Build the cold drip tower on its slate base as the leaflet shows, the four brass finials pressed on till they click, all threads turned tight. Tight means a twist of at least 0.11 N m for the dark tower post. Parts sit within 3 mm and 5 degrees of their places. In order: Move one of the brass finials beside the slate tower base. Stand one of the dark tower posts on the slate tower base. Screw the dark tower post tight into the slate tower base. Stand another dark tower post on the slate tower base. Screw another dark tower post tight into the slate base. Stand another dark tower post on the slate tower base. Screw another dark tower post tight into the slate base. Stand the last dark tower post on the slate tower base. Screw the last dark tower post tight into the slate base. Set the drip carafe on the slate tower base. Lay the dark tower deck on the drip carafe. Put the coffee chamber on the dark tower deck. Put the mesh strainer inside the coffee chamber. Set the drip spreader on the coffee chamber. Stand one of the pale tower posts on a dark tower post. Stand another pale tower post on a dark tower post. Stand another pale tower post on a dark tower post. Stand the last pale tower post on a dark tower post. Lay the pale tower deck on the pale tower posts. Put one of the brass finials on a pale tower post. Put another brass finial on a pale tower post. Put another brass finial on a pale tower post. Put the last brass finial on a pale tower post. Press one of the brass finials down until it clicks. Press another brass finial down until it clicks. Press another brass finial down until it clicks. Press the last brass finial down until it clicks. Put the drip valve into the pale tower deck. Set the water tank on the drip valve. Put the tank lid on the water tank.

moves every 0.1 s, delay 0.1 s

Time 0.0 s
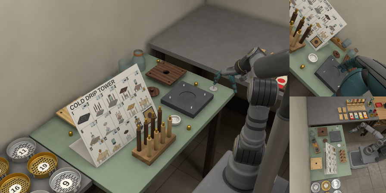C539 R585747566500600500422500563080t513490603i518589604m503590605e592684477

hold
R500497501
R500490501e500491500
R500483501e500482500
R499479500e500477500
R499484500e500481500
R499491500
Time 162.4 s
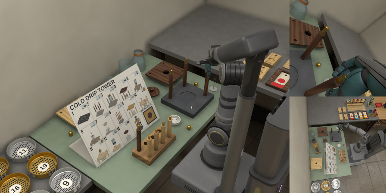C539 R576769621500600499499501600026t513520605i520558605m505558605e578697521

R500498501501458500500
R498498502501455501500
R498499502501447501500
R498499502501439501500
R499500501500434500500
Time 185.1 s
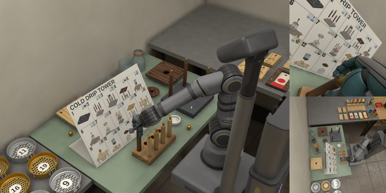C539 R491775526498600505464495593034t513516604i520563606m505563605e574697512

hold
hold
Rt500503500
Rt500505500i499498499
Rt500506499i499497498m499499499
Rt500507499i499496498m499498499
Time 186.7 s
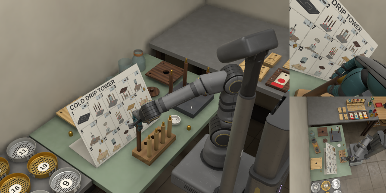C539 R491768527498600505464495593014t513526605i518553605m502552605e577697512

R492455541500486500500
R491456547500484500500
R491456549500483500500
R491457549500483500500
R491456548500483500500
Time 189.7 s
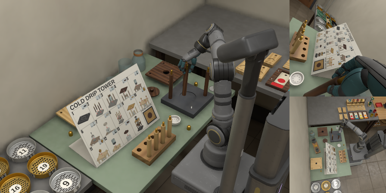C539 R549750597494600499403493475013t513526605i518553605m502552605e570699530

R519533497500493499500
R508524499
R502513500
hold
hold
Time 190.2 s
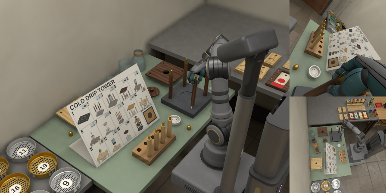C539 R558764595494600498407494465013t513526605i518553605m502552605e568701534

hold
R497502501500500499500
R494505502
R494508502
R497509502501500499500
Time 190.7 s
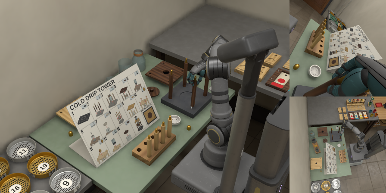C539 R557765596495600498406495465013t513526605i518553605m502552605e567701535

R499510501
R500509500
R500506500
R500503500
hold
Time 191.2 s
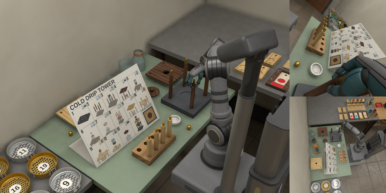C539 R556769596496600499406496465013t513526605i518553605m502552605e567701535

hold
R499501501500505498500
R498501501501514496500
R498501501501532496500
R498501501500549497500
R499501501500560499500
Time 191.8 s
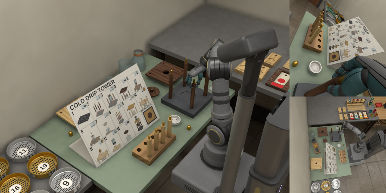C539 R556769596500600500402500480013t513527605i518553605m502552605e569699531

R499501501500564500500
R499501501500565500500
R499500501500565500500
R499500502501564500500
R500500502501563500500
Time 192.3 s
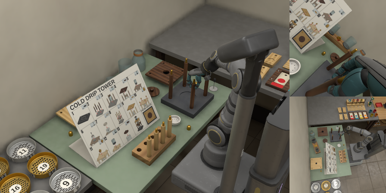C539 R556769596501600499426501568013t512527605i518553605m502552605e588698507

R500500502501561501500
R500500502500560501500t500500499i500498500m503501501
R500500501500561500500m505502501
R500501501500563500500i500496500m506502501
R500501501500564500500t500502499i499495499e471498525
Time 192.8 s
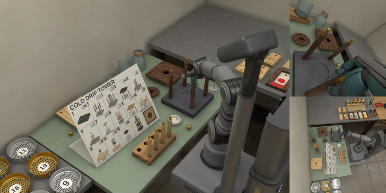C539 R556769596500600499510501599015t512525605i518554606m504553606e574699497

R499500501500565500500t501504499i499493498m500499500
R499500501500565500500t501505499i499493497m496498499
R499499501501565499500
R499499501501565499500
R499499501500565499500
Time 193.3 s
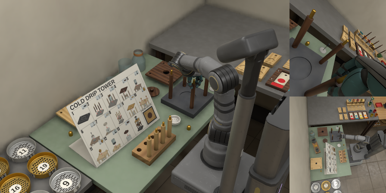C539 R556769596500600500588500547015t511525604i518552605m504552605e570697516

R499500501500565500500
R500501500499564500500t502504500i500501500
R500501499499549499500t503505500i500501501
R500500499499527499500t504507500
R500500500t504508500
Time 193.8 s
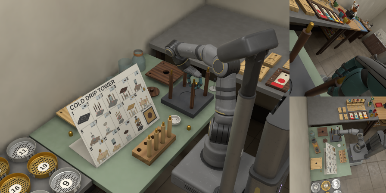C539 R556769596500600500589501455015t511525605i518553605m504552605e577704544

R500500500t504509499i500498500m499499500
R500501500500500500500i500496499
hold
Rt501500499i500498499m501500500
R501501500500499500500i500499500m501500500
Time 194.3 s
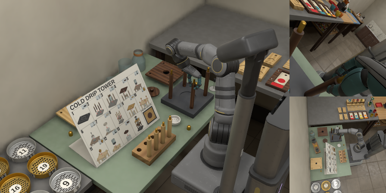C539 R556769596500600500585500448014t513526606i518554606m503552605e576705546

R501500500500497500500t499500500i500501500m500501500
R501500500500481500500t500500501i500502500
R500500501500461501500t500499500i500503500m499503500
R500500500500443501500t500499500i499503500m499503500
R499499500500436500500t500497499i499504500m499505500
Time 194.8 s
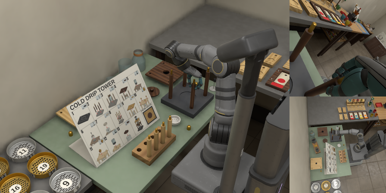C539 R556769597499600500597501474019t513524606i518556606m503554605e576703542

R500499499501435500500t500493499i501504500m501506500
R500500500501435500500t500495499i502502499m502504500
R500500500500435500500t500498499m503501500
R500499501500434500500
R499498501501434500500t500501500i501499500
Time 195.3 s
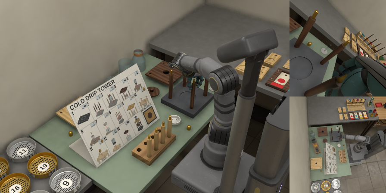C539 R556770596500600499575501567028t513519605i519559605m504559605e569697512

R499498501501434501500
R499499501501436500500
R500500502501438500500
R501500502501439500500
R501500501500439500500
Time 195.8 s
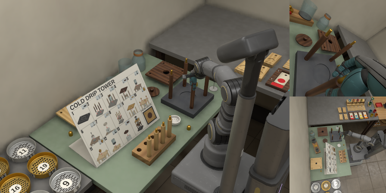C539 R556769596500600500487500599026t513519605i520558605m505559605e577699497

R501500501500438500500
R501501501500436500500
R501501502501435500500
R500500502501434500500
R500499502501434500500
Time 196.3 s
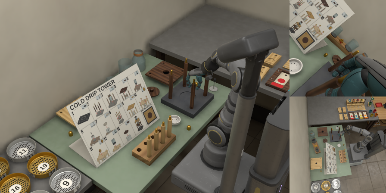C539 R556769596500600499411501546026t513519605i520558605m505559605e587698511

R499499501501434500500e438508560
R499500501501435501500
R500501500500435501500
R501501500499445501500
R500500500499465500500
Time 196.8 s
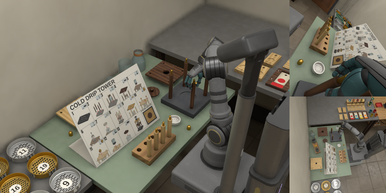C539 R556769596500600501409501459026t513519605i520558605m505559605e565701535

hold
hold
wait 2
R500500500500501500500t500506500i500495500m500495500
R500500500500502500500
R500500500500503500500i500495500m500495500
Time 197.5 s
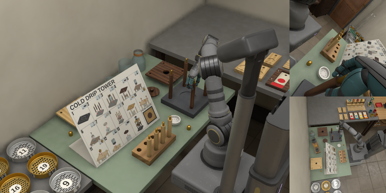C539 R556769596500600500425500434025t513520605i520558605m505558605e562704541

R500500500500507500500t500501500i500499500m500499500
R500500500500524500500t500511497i499494499m500495498
R500500500500544500500t502523491i498489496m500489495
R500499500500559500500t503530486i498485494m499486493
R499499500500564500500t504527488
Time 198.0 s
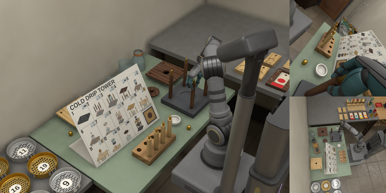C539 R556769596500600500411500455013t512527604i520552605m505552605e565702537

R499499500500565500500t504526489i498487495m499487494
R499500500499565500500t504524490m500489495
R499499500500565500500t504521491i497489496m501490496
R499499500500565500500t504518493i498491497m501492497
R499499500501563500500t504516495i498492498m500493498
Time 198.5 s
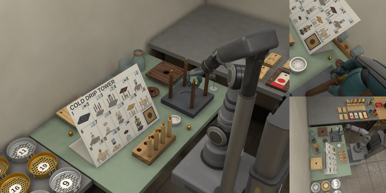C539 R556769596501600499413501550011t511527604i521551605m505552604e587698513

R499499501501561500500t504513496i498493498m500494498
R499499501501559499500t504511497i498494498m500494498
R499500501500559499500t503509497i499494498m500496498
R500500501500561499500t503508498i499495499
R500500501500563500500
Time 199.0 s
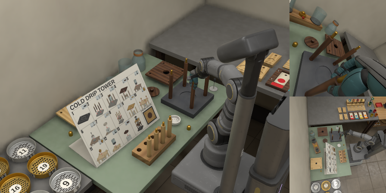C539 R556769596500600500488500599013t513527604i520552605m505552605e579699498

R500500501500565499500t503510497i498494498
R500500502500566499500i498493497m500495498
R500500502500566499500
R500499502500566500500t502512496
R500499501501566500500t502516494i499491497m500494498
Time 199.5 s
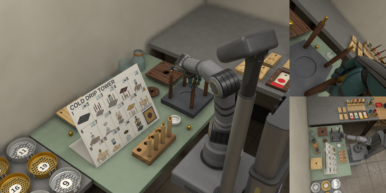C539 R556769596500600499575500566013t514526604i520552605m505552604e569697510

R500499501500566500500t502519493i499490497m500493497
R501499501500565499500m500492497
R501499501499565499500e509522558
R501499501499551499500t503518494
R501499501500531499500t503516494i498492497m499494497
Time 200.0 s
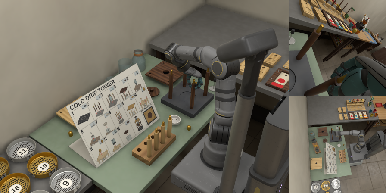C539 R556769596500600500596500473012t513527604i521552605m506552605e575702540

Rt503514496i498493498m499495498
R501499500500503500500t503512496i498494498m500496498
Rt503510497i498495498
Rt503509497i499495498m500497499
R501499500500499500500t501505499i500498499m500499499
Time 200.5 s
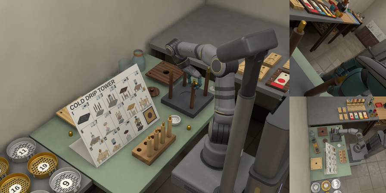C539 R556769596501600500585499448013t513526604i520552605m505552605e576705546

R501499500500497500500t500501500i501500500m499500500
R501499500500484501500t500499500i500501500m500501500
R500500500500464501500t500499500i500502500m500502500
R500500500500446501500t500499499i500503500m500503500
R499500500500438500500t500498499i500504500m500504500
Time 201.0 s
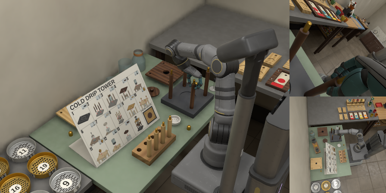C539 R556769596500600500593500463017t512523605i520553605m505553605e575703542

R500499500500436500500t500496499i500505500m500505500
R500500500500436500500t500496500
R500500500500436500500t500498500
R500499500501437500500
R499499501501436501500
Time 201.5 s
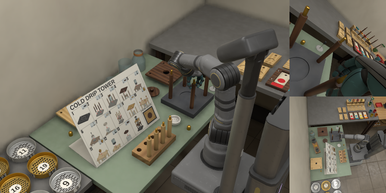C539 R556770596500600499583500555026t512520604i520558605m505558605e569697514

R499498501501436501500
R499499501500437501500
R500499501501438500500
R500500502501439500500
R501500502501439500500
